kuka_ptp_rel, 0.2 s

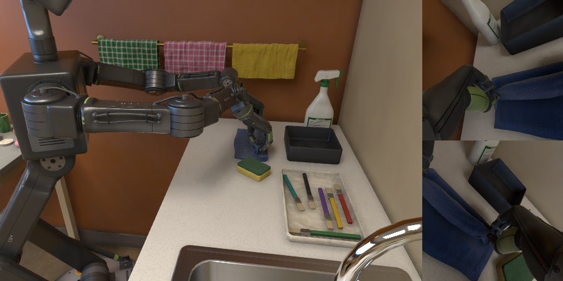R joints 88 16 -96 67 55 -69 72, 656 -83 952, -1 0 -100, 98 -22 -1, 0, tips 16 46 120, 18 62 125, 3 59 125, -12 54 121, -28 56 109. L joints 72 7 -54 46 36 -66 30, 716 95 952, 1 0 -100, -100 4 -1, 0, tips 19 -45 122, 19 -60 127, 4 -54 125, -13 -50 122, -27 -52 109. Torso joints 441. Base. Camera 214 -983 1483, 25 85 -46, 96 -28 0

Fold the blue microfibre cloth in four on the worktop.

R: PTP_REL {A1 -0.13, A2 0.05, A3 -0.04, A4 0.04, A5 -0.12, A6 0.10, A7 0.07}
L: PTP_REL {A1 -0.11, A2 0.09, A3 0.01, A4 -0.01, A5 0.00, A6 0.13, A7 -0.07}
